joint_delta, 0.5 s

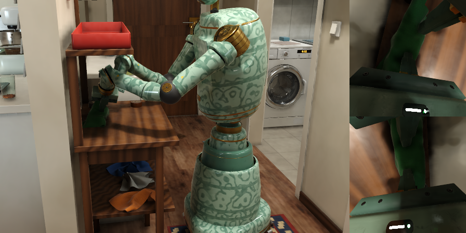R joints 40 -5 -23 94 135 123 70, 585 -89 843, 44 1 -90, 90 0 44, 0. L joints 60 7 -47 70 80 -87 -25, 606 -16 828, 19 -50 -84, -98 -5 -19, 0. Torso joints 269. Base. Camera 572 1622 1324, -17 -93 -31, -98 18 0

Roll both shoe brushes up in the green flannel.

R516488515465510473503500 L499499499496498502497500 B500500500
